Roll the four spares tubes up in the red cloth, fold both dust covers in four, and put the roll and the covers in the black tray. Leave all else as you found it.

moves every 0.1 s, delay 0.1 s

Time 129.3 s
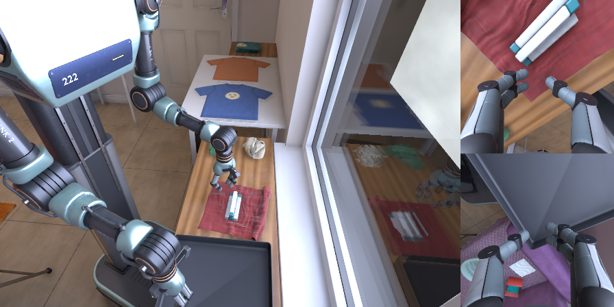C541 R462685315500600500587500451026t500478645i512521647m488521647e392618352 L495698423500600500422500437028t500523645i512478647m488478647e426618460

L490502512500482500500
L490503512500482500500
L491504512500483500500
L490504512500483500500
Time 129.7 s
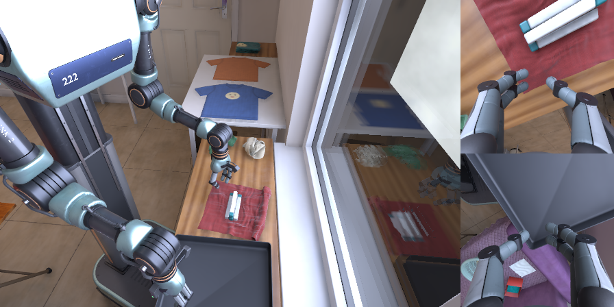C541 R462685315500600500587500451026t500478645i512521647m488521647e392618352 L490699429500600500445500417028t500523645i512478647m488478647e423617465

L490504512500482500500
L490505512500482500500
L490506512500483500500
L489506512500483500500
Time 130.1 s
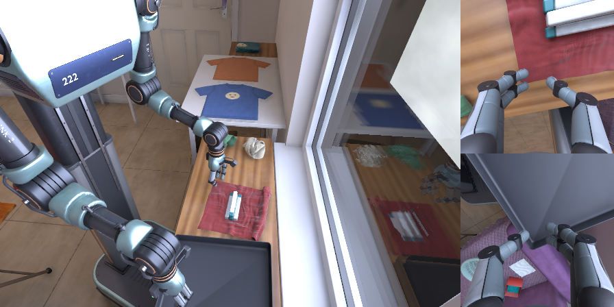C541 R462685315500600500587500451026t500478645i512521647m488521647e392618352 L486702434500600500469500405028t500523645i512478647m488478647e421616470

L491505510500486499500
L493503508500491500500
L497501504500495500500
L499500501
